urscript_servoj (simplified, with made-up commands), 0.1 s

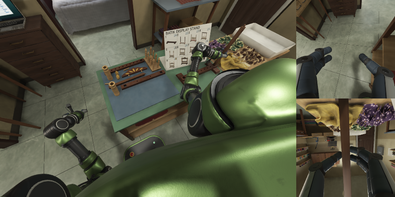R joints 44 38 69 -80 -87 -28, 455 -857 173, 4 -97 -23, 100 5 -4, 14, tips 0 -15 144, 12 17 146, -12 15 146. L joints 17 -8 130 31 -89 69, 523 315 28, 65 33 -68, 16 -94 -30, 67, tips 0 42 146, 12 -42 147, -12 -42 147. Torso joints 485. Base. Head -26 61. Camera 92 -30 673, 43 -21 -88, -43 -90 0
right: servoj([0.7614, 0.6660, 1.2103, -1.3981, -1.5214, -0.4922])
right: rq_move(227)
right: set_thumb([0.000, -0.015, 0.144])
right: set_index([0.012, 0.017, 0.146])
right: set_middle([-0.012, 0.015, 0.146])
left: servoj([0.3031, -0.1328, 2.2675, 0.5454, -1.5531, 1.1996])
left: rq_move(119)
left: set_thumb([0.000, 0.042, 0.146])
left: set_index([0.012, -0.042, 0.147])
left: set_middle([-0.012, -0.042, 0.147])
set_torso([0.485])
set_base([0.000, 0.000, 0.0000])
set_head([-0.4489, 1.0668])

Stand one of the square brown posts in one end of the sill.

right: servoj([0.7620, 0.6636, 1.1955, -1.3986, -1.5177, -0.4759])
right: rq_move(255)
right: set_thumb([0.000, 0.003, 0.136])
right: set_index([0.012, 0.000, 0.139])
right: set_middle([-0.012, -0.004, 0.136])
left: rq_move(118)
left: set_thumb([0.000, 0.043, 0.146])
set_base([0.000, 0.000, -0.0002])
set_head([-0.4472, 1.0668])
